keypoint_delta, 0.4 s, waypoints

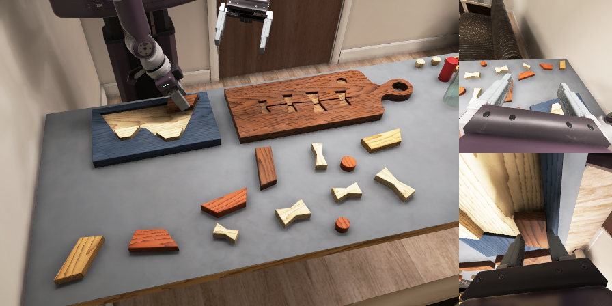R -146 774 897, 38 92 9, -23 0 97, 46. L 21 519 800, -20 48 -86, -98 -9 18, 94. Base. Camera 828, -1 75 66, 100 1 0

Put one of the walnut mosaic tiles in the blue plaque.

R504506503498499510503499491 L500500500
